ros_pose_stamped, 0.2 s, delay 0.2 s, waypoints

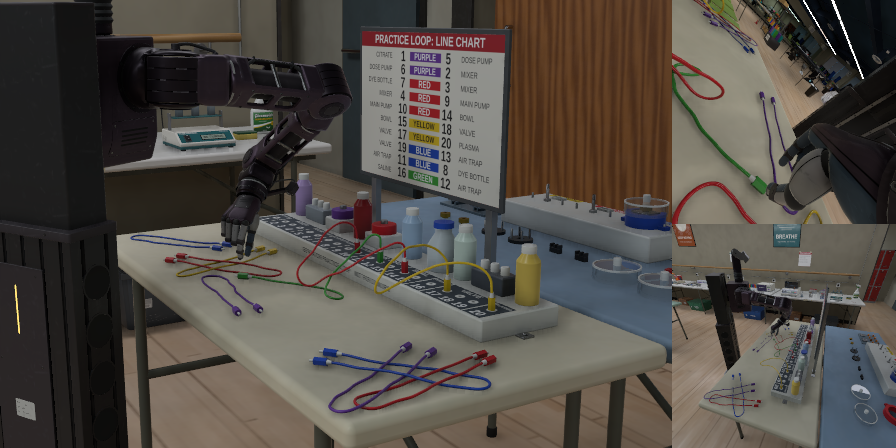R 303 -128 56, -11 2 -99, -97 -23 10, 14, tips 13 21 104, 13 58 105, 5 37 62, -8 34 55, -18 33 50. Base. Camera -1146 -1191 526, 84 49 -22, 50 -86 0
pose: {position: {x: 0.3026, y: -0.1282, z: 0.0560}, orientation: {x: 0.782, y: -0.621, z: -0.047, w: 0.026}}
gripper: {position: 0.0136}
thumb: {thumb_x: 0.0125, thumb_y: 0.0210, thumb_z: 0.1041}
index: {index_x: 0.0129, index_y: 0.0576, index_z: 0.1053}
middle: {middle_x: 0.0052, middle_y: 0.0368, middle_z: 0.0618}
ring: {ring_x: -0.0081, ring_y: 0.0342, ring_z: 0.0552}
little: {little_x: -0.0180, little_y: 0.0332, little_z: 0.0498}
base: {forward: 0.0000, left: 0.0000, turn_left: 0.000}

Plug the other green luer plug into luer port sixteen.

pose: {position: {x: 0.3033, y: -0.1285, z: 0.0496}, orientation: {x: 0.782, y: -0.621, z: -0.047, w: 0.026}}
gripper: {position: 0.0145}
thumb: {thumb_x: 0.0134, thumb_y: 0.0200, thumb_z: 0.1041}
index: {index_x: 0.0126, index_y: 0.0580, index_z: 0.1053}
middle: {middle_x: 0.0051, middle_y: 0.0369, middle_z: 0.0617}
ring: {ring_x: -0.0081, ring_y: 0.0347, ring_z: 0.0547}
little: {little_x: -0.0178, little_y: 0.0332, little_z: 0.0499}
base: {forward: 0.0001, left: 0.0002, turn_left: 0.001}
